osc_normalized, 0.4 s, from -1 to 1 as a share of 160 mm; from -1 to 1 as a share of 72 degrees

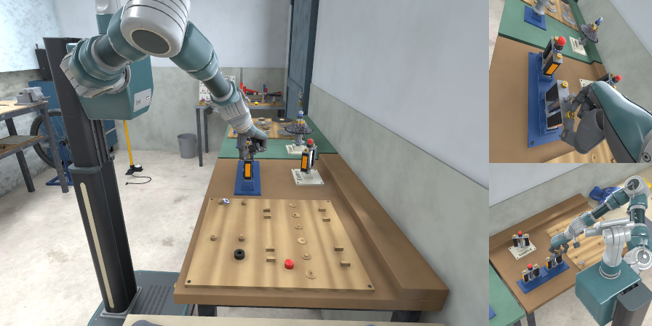R 458 -26 105, 0 0 -100, 53 85 0, 4, tips 17 33 106, 18 61 108, 7 43 73, -10 40 65, -21 39 59. Base. Camera 498 -869 440, -6 92 -38, 100 7 1

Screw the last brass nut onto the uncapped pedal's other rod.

[-0.009, -0.010, -0.007, -0.002, 0.001, -0.349, 1.00, 0.007, 0.024, -0.018, 0.009, -0.031, -0.022, 0.000, 0.002, -0.014, -0.001, -0.001, -0.013, -0.002, 0.000, -0.014, 0.000, 0.000, 0.000]
